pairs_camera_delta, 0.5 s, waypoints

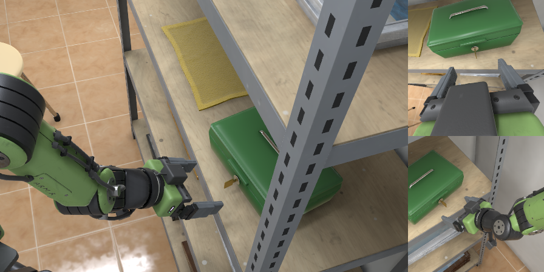R -5 97 888, 68 6 73, 49 71 -51, 94. Camera 821, 5 -63 -78

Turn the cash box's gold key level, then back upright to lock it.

position x=-35 y=-2 z=-30 rotation rx=+0.2 ry=-0.1 rz=-0.1
